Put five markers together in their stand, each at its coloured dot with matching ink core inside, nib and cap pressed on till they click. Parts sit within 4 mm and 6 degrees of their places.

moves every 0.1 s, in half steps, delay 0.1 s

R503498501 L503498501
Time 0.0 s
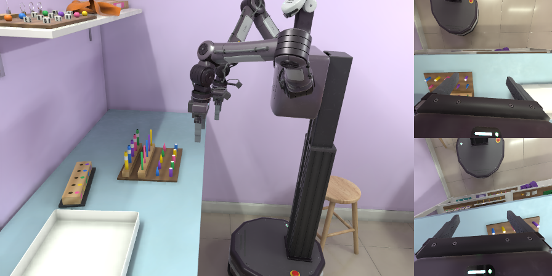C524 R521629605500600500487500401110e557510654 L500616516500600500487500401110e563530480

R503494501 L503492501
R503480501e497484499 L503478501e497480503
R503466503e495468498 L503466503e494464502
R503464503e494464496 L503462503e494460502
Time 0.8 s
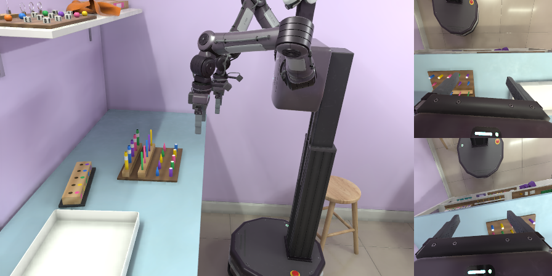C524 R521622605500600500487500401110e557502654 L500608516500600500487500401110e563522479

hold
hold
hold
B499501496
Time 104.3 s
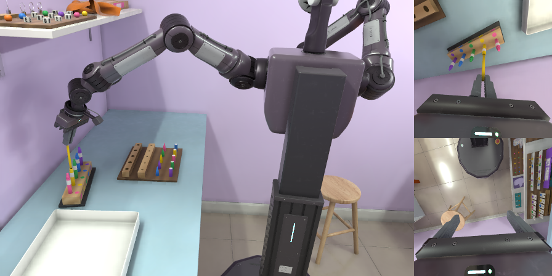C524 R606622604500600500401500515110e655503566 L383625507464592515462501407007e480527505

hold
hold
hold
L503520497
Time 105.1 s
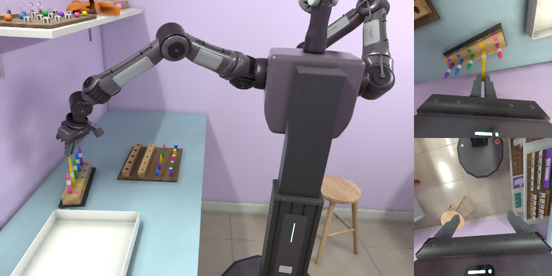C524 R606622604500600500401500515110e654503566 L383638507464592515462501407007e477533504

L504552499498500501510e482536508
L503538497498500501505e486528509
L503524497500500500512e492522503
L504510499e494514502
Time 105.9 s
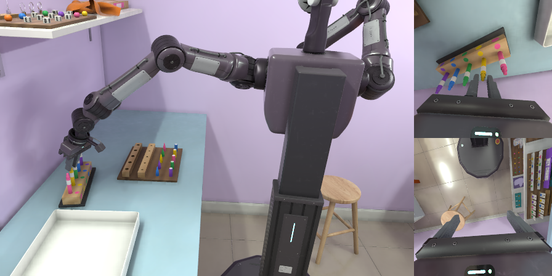C524 R606622604500600500401500515110e655503566 L383650507465592515462500408026e473542504

L504476499
L509462508
L516452522499502498500
L531456547499504496500
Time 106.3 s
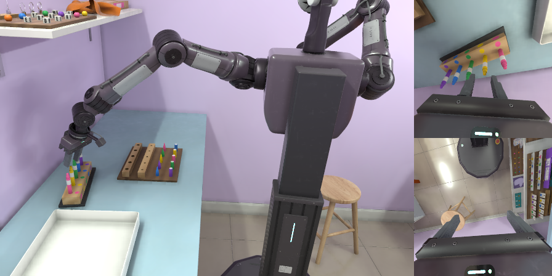C524 R606622604500600500401500515110e655503566 L384644508465592515462500408037e474538504

L548468568498506494500
L561482579496506493500
L569494578496506493500e510456530
L577502571497508492500
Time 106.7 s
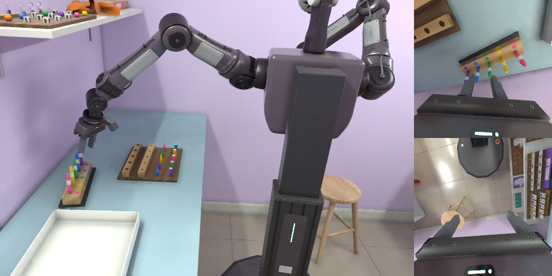C524 R606622604500600500401500515110e654503566 L395638524469594513458499409037e478527508

L583508563497508492500
L588514554497506492500
L594516546497506492500
L599518536497508491500
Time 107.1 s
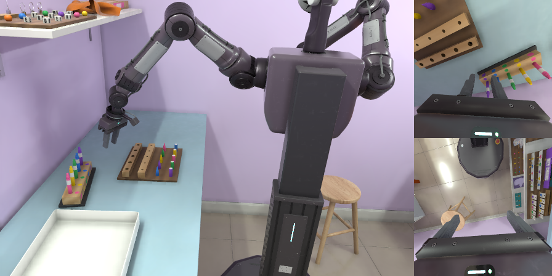C524 R606622604500600500401500515110e654503566 L413640538475596512453499412037e481519512

L602522527495508491500
L603526516496506493500
L602530508497506492500e504492507
L599538500497508492500
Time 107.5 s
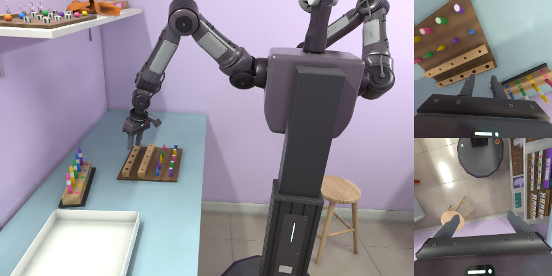C524 R606622604500600500401500515110e654503566 L436646544482598510449499414037e484515512

L595544493497506492500
L575550491498504494500
L554554490499504496500
L530542494
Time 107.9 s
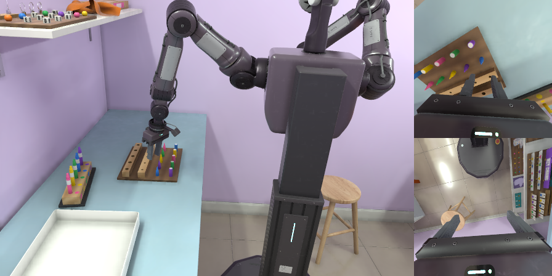C524 R606622604500600500401500515110e654503566 L454657543486599509445500417037e482517514

L509524497
L503512497
hold
L502500499
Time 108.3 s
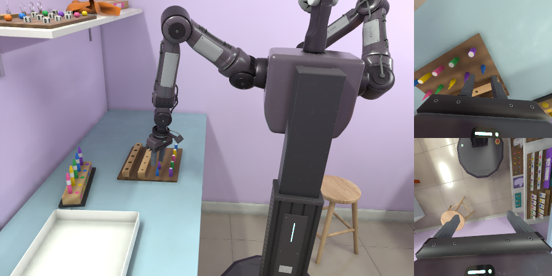C524 R606622604500600500401500515110e654503566 L457662543487599509444500417037e478521515

hold
hold
hold
hold
L501510497
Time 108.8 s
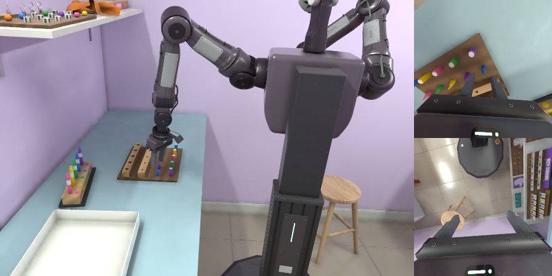C524 R606622604500600500401500515110e654503566 L457662543487599509444500417037e478522515

L501522497500500500485
L501536497
L501546497
L499538498
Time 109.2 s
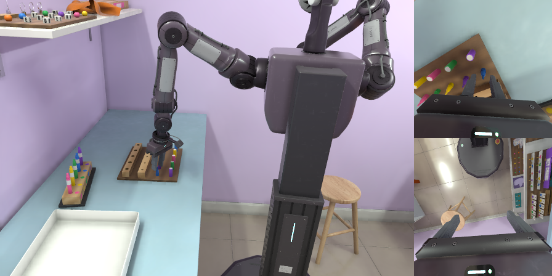C524 R606622604500600500401500515110e654503566 L457669543487599509444500417024e475526517

L501522497
L503508497
hold
L501498497
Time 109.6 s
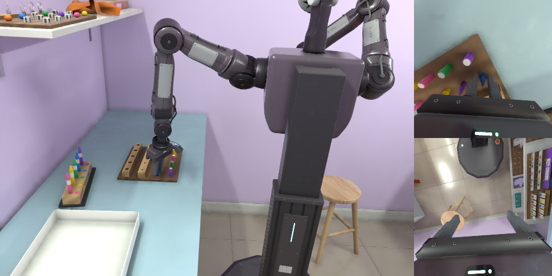C524 R606622604500600500401500515110e654503566 L456673543487599509444500417022e472531519

L501498497500500500479
hold
hold
hold
hold
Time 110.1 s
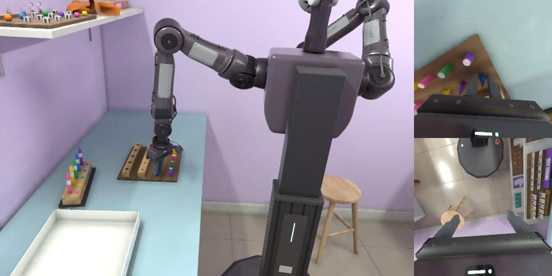C524 R606622604500600500401500515110e654503566 L456673543487599509444500417018e472531519

hold
L501496497
L499478498
L500458500
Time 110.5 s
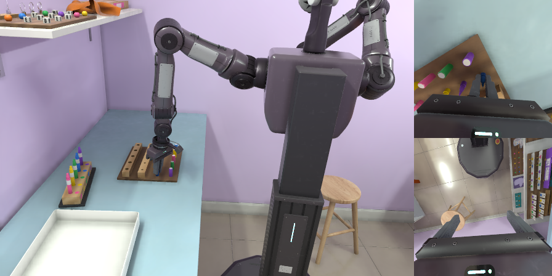C524 R606622604500600500401500515110e654503566 L457673543487599509444500417011e472531519

L491442505500498500500
L477432512500494500500
L455432522500488500500
L434436529500484500500
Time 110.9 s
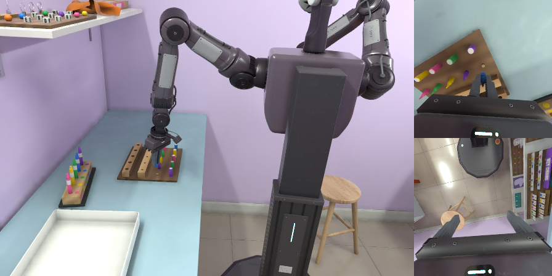C524 R606622604500600500401500515110e654503566 L454661544487599508446500416011e478522516

L419442530500482500500
L412446528500480500500
L410450520500480500500
L407454513500480500500
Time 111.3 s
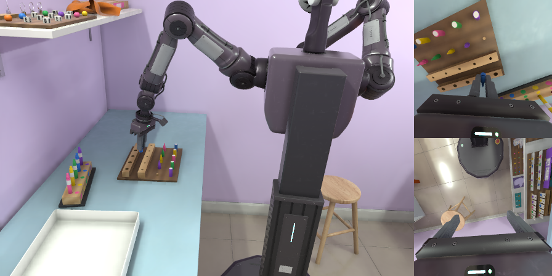C524 R606622604500600500401500515110e654503566 L436648551486599506458500409011e480518516

L406458502501480502500
L405460494501480502500
L406462483500480500500
L406466473500478500500
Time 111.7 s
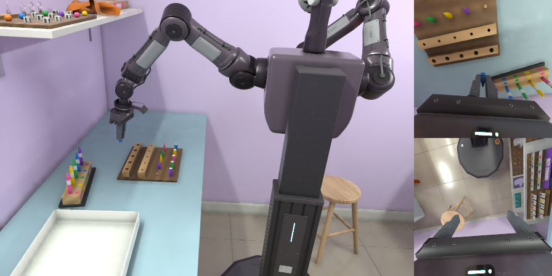C524 R606622604500600500401500515110e654503566 L415639552485599504473500404011e477521519

L407470462501478502500
L409474455501478502500
L413484443501478502500
L421496440501480502500
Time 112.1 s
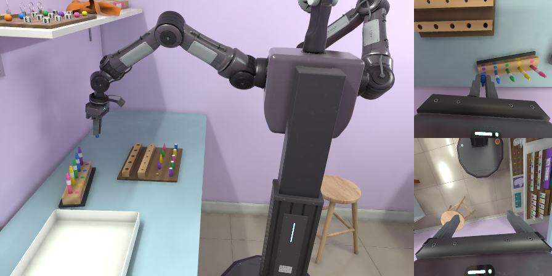C524 R606622604500600500401500515110e655503566 L394632545485599502490500401011e472527524

L435512446501482502500
L456528458500486500500
L477528476
L493520492499498503500
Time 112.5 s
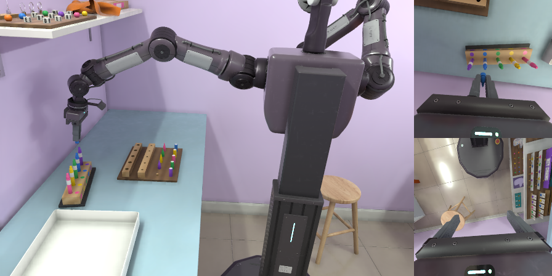C524 R606622604500600500401500515110e655503566 L379635533486599500504501400011e466541528

L503510497
L505502496
L503500497
hold
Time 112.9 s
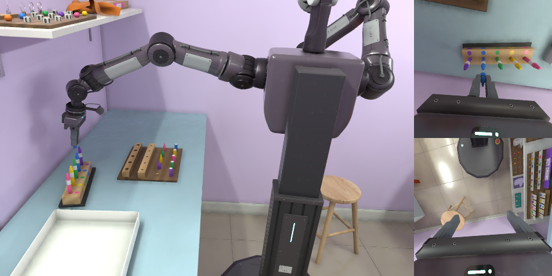C524 R606622604500600500401500515110e655503566 L378639532485599499505500400011e466543528

hold
hold
hold
hold
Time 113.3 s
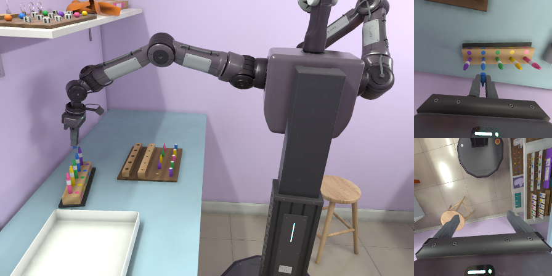C524 R606622604500600500401500515110e655503566 L378639532485599499504500400011e465544529

L506508498
L506518498
L504522499
L504520499
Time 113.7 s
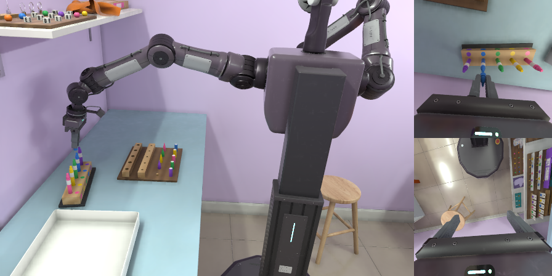C524 R606622604500600500401500515110e655503566 L378642532485599500504500400011e465545528

L504518499e496524499
L503514497e496524499
L503512497e496520506
L504512499
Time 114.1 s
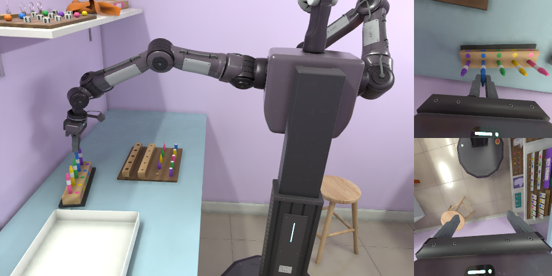C524 R606622604500600500401500515110e655503566 L378646532485599500504500400011e465548528

L504510499
L501510497
L501512497
L504514499
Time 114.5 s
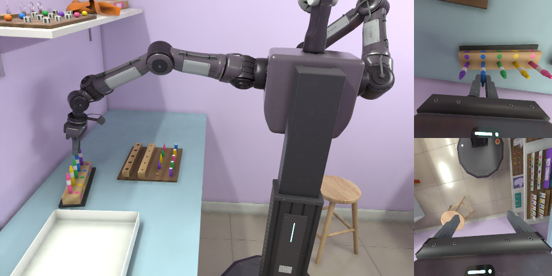C524 R606622604500600500401500515110e655503566 L378649532484599499505500400011e464551528

L504520499499500498500
L503526503
L503528503499502496500
L503530503
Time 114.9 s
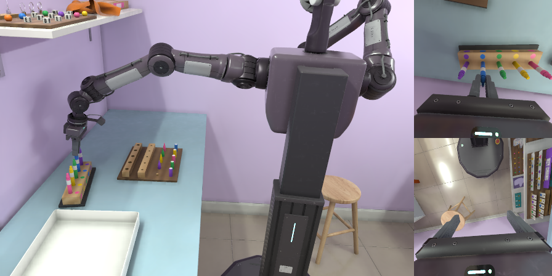C524 R607622604500600500401500515110e654503566 L378649532484599500505500400011e464553529

L503532503
L506530504
L506520504
L506510504499500498500
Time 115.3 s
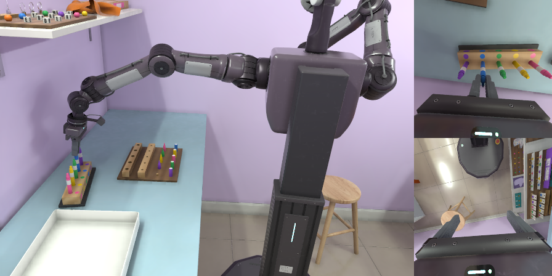C524 R607622603500600500401500515110e654503566 L378649532484599499504500400011e464554530

L507498502
L507486502
L506484500
hold
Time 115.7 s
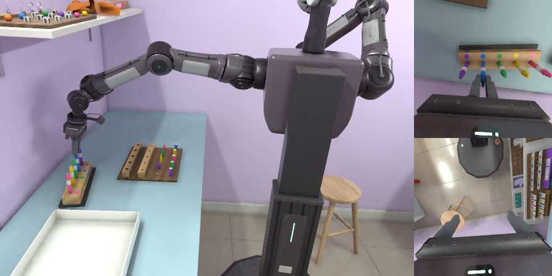C524 R605622604500600500401501515110e654503566 L378648532485599499505499400011e464551529

hold
L506494498
hold
hold
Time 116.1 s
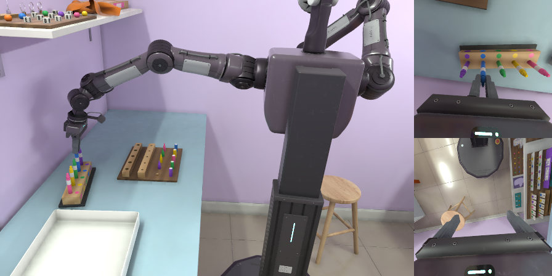C524 R606622604500600500401500515110e655503566 L378647532484599499505500400011e464549528

hold
L504498499
L504500499502500499510
L504504499502500499505
L504510499500500500511
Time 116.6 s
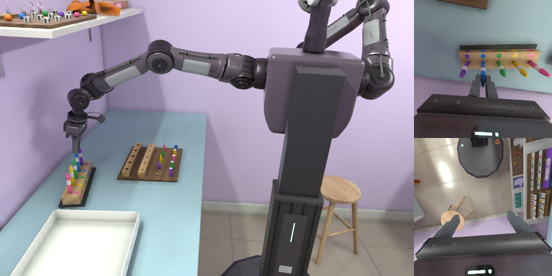C524 R606622604500600500401500515110e655503566 L378647532485599499505500400011e464550528

hold
L504498499500500500515
L503488497
L503478497
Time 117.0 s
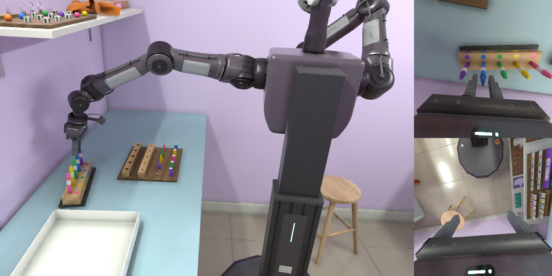C524 R606622604500600500401500515110e655503566 L379649533485599499504500400032e464550528

L503464497
L506452498
L515444506502504499500
L529444516502508499500
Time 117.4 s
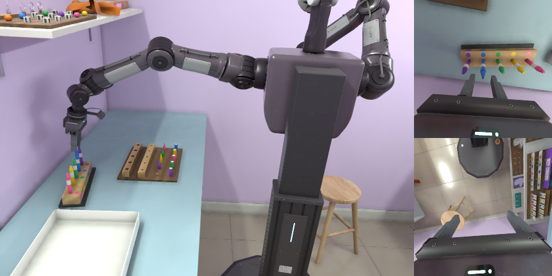C524 R606622604500600500401500515110e655503566 L379641533485599499504500400036e465546527

L553458531500512500500
L572476545500518500500
L584492548500522500500e527450474
L589504546500522500500e526458476
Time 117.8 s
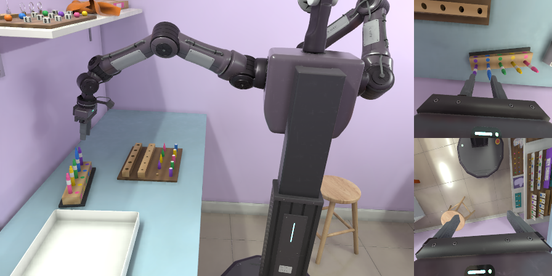C524 R606622604500600500401500515110e655503566 L389633540484599501495500400036e470533521

L594514542502522499500
L596520539501522497500
L596522533499522498500
L596524529500522500500
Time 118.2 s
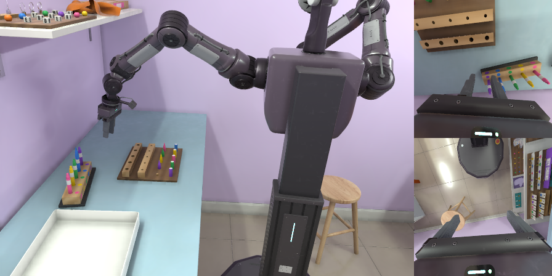C524 R606622604500600500401500515110e654503566 L409635550485599503478500403036e476525515

L596528522502522499500
L597530518502520499500
L597532511500520500500
L596538508499520498500
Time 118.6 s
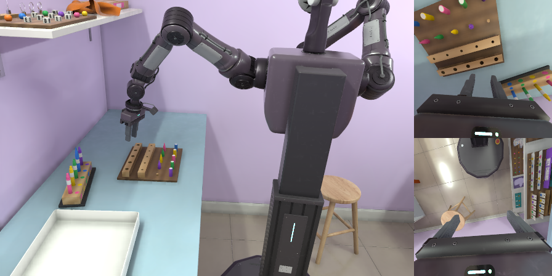C524 R606622604500600500401500515110e654503566 L431642556485599506462500408036e480522510

L592546505499520498500
L585552501500518500500
L565556499502514499500
L546554497502510499500
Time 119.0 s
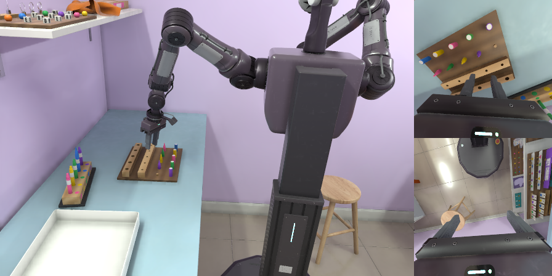C524 R606622604500600500401500515110e654503566 L451652557487599508448500414036e479524509

L524540496500506500500
L508524497
L501510497
L501504497
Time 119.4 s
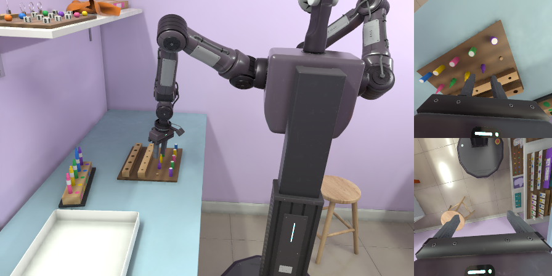C524 R606622604500600500401500515110e654503566 L457661557487599509444500417036e475528512

hold
hold
hold
L501510497
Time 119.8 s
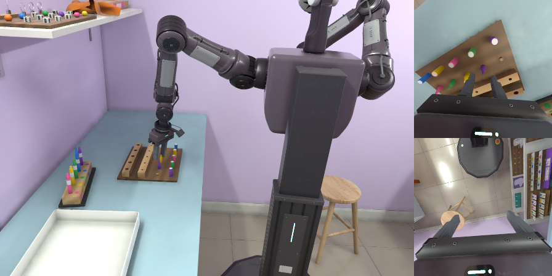C524 R606622604500600500401500515110e654503566 L457662557487599509444500417036e475529513

L501522497500500500486
L502536499
L501546497
L502538499
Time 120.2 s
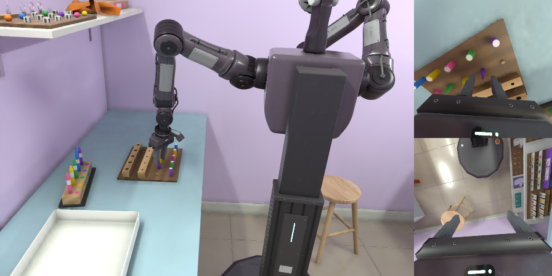C524 R606622604500600500401500515110e654503566 L457669558487599509444500417036e472532515

L501522497
L501508497
hold
hold
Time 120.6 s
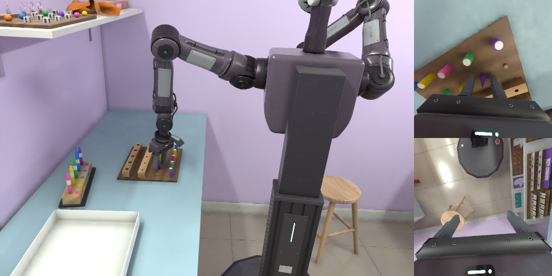C524 R606622604500600500401500515110e654503566 L457673558487599509444500417035e470536518

L501498497500500500471
hold
hold
hold
L501494497
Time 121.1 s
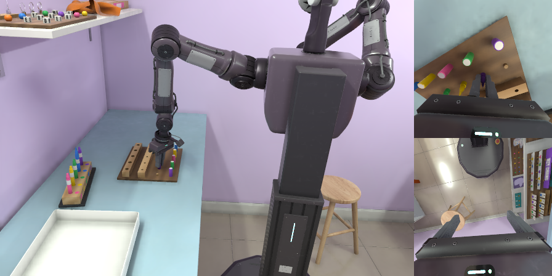C524 R606622604500600500401500515110e654503566 L457673557487599508444500417011e470536519

L501478497
L501458497
L490442495500498500500
L477432495500494500500
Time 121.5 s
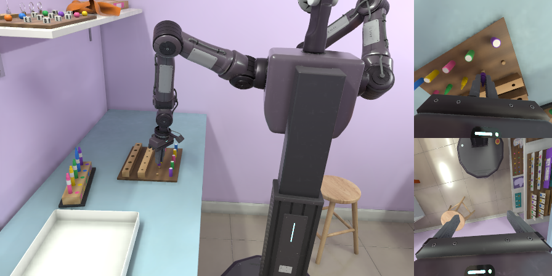C524 R606622604500600500401500515110e654503566 L456667557487599508444500417011e472533516

L455430492500488500500
L435434488502484499500
L420440487502482499500
L413446485500480500500
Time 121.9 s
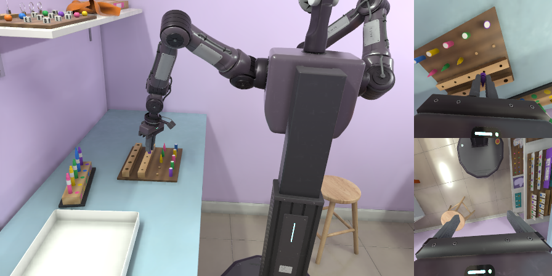C524 R606622604500600500401500515110e654503566 L444652555487599508453500412011e478525510

L410452484500480500500
L408456485500480500500
L408458485500480500500
L408460485501478502500
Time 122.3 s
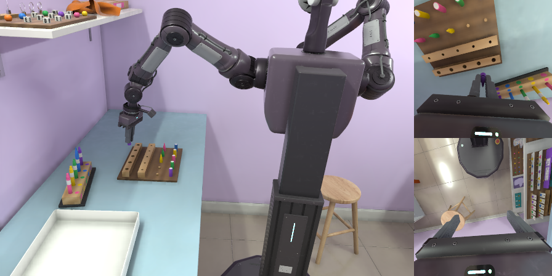C524 R606622604500600500401500515110e654503566 L424642552486599505467501406011e479523511

L408464483499478503500
L404466484498478501500
L404470486500478500500
L404476484501478502500
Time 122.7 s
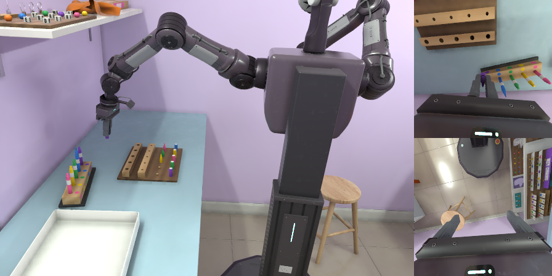C524 R606622604500600500401500515110e655503566 L402634549486599502484500401011e474527517

L403484482501478502500
L408494483501478502500
L426512487499482503500
L448528490499488503500
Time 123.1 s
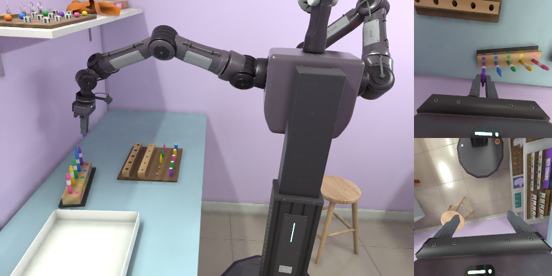C524 R606622604500600500401500515110e655503566 L382632546486599500500501400011e467538529

L472526493
L492518496
L502508495
L503504497
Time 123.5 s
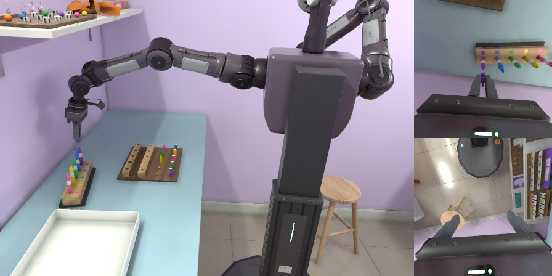C524 R606622604500600500401500515110e655503566 L376638545485599499504500400011e464548536

hold
hold
hold
hold
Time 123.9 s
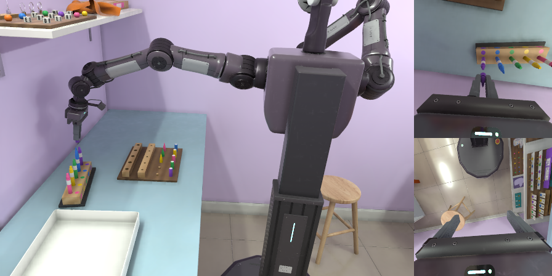C524 R606622604500600500401500515110e655503566 L376639545485599499504500400011e464549536

hold
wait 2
L506508498
L508518499
L506522500
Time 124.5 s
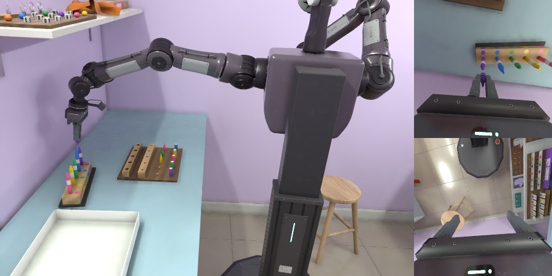C524 R606622604500600500401500515110e655503566 L376640545485599499504500400011e464549536

L504520499
L504518499
L504514499
L504512499
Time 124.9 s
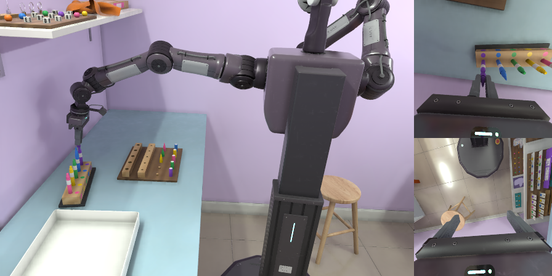C524 R606622604500600500401500515110e655503566 L377645545485599499504500400011e463552536

L503510497
L503510497
L503510497
L504514499
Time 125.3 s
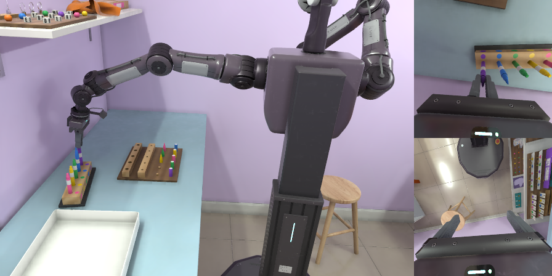C524 R606622604500600500401500515110e655503566 L377648545485599499504500400011e463553536

L504514499
L504520501501500497500
L503524501
L503528503
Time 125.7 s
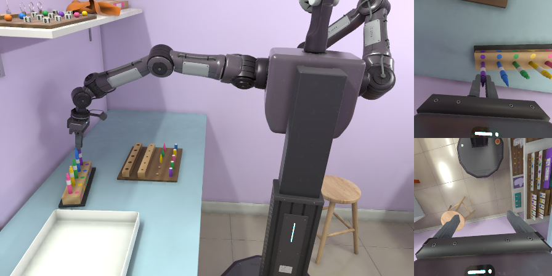C524 R607622604500600500401500515110e654503566 L376649545484599500504501400011e463555537

L506530504
L506532504
L506530504
L508520504
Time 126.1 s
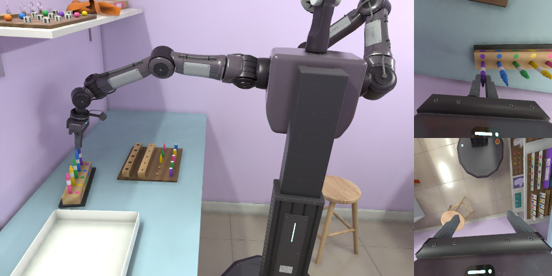C524 R607622603500600500401500515110e654503566 L376649545484599500505501400011e463557537

L508508504
L508496504
L507486502499500498500
L508484499
